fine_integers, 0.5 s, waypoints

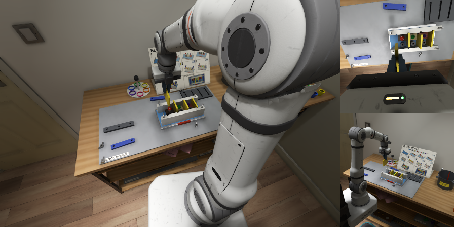R 485 112 255, 9 2 -100, 20 -98 0, 7. Base. Camera -1 142 678, 63 -6 -77, -10 -99 0
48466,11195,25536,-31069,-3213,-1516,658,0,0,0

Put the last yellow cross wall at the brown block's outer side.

48509,11227,24584,-31070,-3209,-1506,0,9,0,4
